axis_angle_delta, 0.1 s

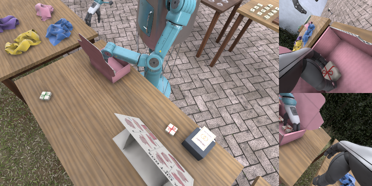R 413 -265 940, 13 6 -99, 89 43 14, 72, tips 15 3 124, 21 90 126, 4 91 125. L 452 28 803, 13 5 -99, -39 92 0, 50, tips 16 -10 125, 21 -75 126, 4 -75 125. Base. Camera 552 868 1669, -25 -49 -83, -92 38 4

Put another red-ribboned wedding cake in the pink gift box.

right position: 0.0 0.0 0.0; thumb: 0.0 0.0 0.0; index: 0.0 0.0 0.0; middle: 0.0 0.0 0.0
left position: 0.0 0.0 0.0; gripper: 5.4; thumb: 0.0 0.3 0.0; index: 0.0 -0.3 0.0; middle: 0.0 -0.2 0.0
